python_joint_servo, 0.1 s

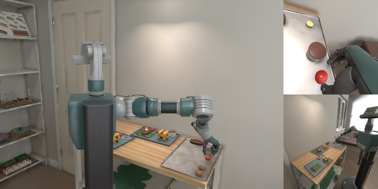R joints 75 121 -112 96 50 -41 89, 157 -705 48, 3 4 -100, 10 -99 -3, 47, tips 15 16 124, 24 78 126, 6 77 125, -10 40 66, -22 39 60. Torso joints 750. Base. Camera -922 28 691, 95 -24 -22, -24 -97 3
arm.servo_j([1.303, 2.107, -1.956, 1.681, 0.869, -0.722, 1.550])
arm.gripper.move(0.047)
arm.move_thumb(0.015, 0.016, 0.124)
arm.move_index(0.024, 0.078, 0.126)
arm.move_middle(0.006, 0.077, 0.125)
arm.move_ring(-0.010, 0.040, 0.066)
arm.move_little(-0.022, 0.039, 0.060)
torso.move(0.750)
base.move(0.000, 0.000, 0.000)

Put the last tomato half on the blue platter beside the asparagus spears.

arm.servo_j([1.310, 2.097, -1.977, 1.674, 0.853, -0.714, 1.569])
arm.move_little(-0.021, 0.039, 0.060)
